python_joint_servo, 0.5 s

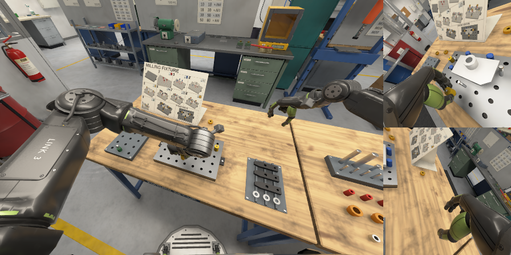R joints 92 71 -93 86 98 -53 -12, 540 -403 165, 0 0 -100, 91 42 0, 52, tips 15 13 124, 23 80 125, 6 81 126, -10 40 66, -21 39 60. L joints 92 9 -105 112 64 -106 142, 405 25 99, 0 2 -100, -78 -63 -1, 13, tips 15 -32 124, 23 -60 125, 5 -61 125, -10 -43 56, -22 -42 51. Torso joints 464. Base. Head -1 46. Camera 104 -6 573, 69 -1 -72, -2 -100 0
right.servo_j([1.613, 1.246, -1.622, 1.507, 1.712, -0.922, -0.215])
right.gripper.move(0.052)
right.move_thumb(0.015, 0.013, 0.124)
right.move_index(0.023, 0.080, 0.125)
right.move_middle(0.006, 0.081, 0.126)
right.move_ring(-0.010, 0.040, 0.066)
right.move_little(-0.021, 0.039, 0.060)
left.servo_j([1.614, 0.160, -1.839, 1.958, 1.117, -1.846, 2.473])
left.gripper.move(0.013)
left.move_thumb(0.015, -0.032, 0.124)
left.move_index(0.023, -0.060, 0.125)
left.move_middle(0.005, -0.061, 0.125)
left.move_ring(-0.010, -0.043, 0.056)
left.move_little(-0.022, -0.042, 0.051)
torso.move(0.464)
base.move(0.000, 0.000, 0.000)
head.move(-0.018, 0.805)

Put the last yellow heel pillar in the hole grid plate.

right.servo_j([1.627, 1.246, -1.630, 1.507, 1.716, -0.926, -0.216])
right.move_ring(-0.010, 0.040, 0.065)
left.servo_j([1.599, 0.122, -1.894, 1.920, 1.113, -1.806, 2.519])
left.gripper.move(0.000)
left.move_thumb(0.015, -0.050, 0.118)
left.move_index(0.022, -0.051, 0.122)
left.move_middle(0.005, -0.051, 0.121)
left.move_little(-0.021, -0.041, 0.052)
torso.move(0.460)
